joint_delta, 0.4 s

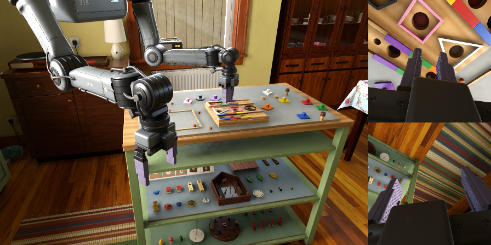R joints 30 2 3 68 0 -98 -3, 597 -277 146, 0 0 -100, 0 -100 0, 94. L joints 6 2 20 91 -6 -97 -26, 449 383 87, 0 1 -100, -22 -98 -1, 26. Torso joints 650. Base. Camera 962 -650 542, -54 71 -45, 80 60 -1

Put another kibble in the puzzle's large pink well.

R499500500501500500500500 L348453451663505493541500 B500500500
